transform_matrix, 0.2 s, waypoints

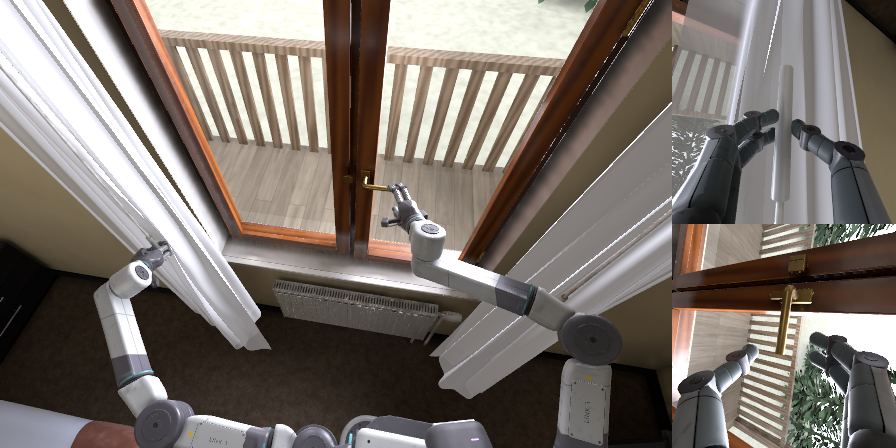R 716 154 1335, 82 38 -42, 38 18 91, 56, tips 0 -37 145, 12 36 147, -12 36 146. L 501 895 1197, 72 32 -62, -42 91 0, 10, tips 0 14 145, 12 -13 146, -12 -12 146. Camera 37 187 2210, 54 12 -83, 18 -98 -3
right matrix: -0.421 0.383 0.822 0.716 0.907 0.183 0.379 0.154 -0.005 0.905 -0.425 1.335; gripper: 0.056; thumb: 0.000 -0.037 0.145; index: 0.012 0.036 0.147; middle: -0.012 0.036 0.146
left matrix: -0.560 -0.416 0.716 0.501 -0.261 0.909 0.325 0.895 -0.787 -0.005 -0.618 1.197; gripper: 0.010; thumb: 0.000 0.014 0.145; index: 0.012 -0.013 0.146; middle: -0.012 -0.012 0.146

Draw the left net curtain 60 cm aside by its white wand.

right matrix: -0.421 0.383 0.822 0.716 0.907 0.184 0.379 0.154 -0.006 0.905 -0.425 1.335; gripper: 0.057; thumb: 0.000 -0.038 0.145; middle: -0.012 0.037 0.146
left matrix: -0.566 -0.409 0.716 0.518 -0.256 0.913 0.319 0.877 -0.783 -0.003 -0.621 1.193; gripper: 0.000; thumb: 0.000 -0.008 0.134; index: 0.012 0.006 0.139; middle: -0.012 0.005 0.138
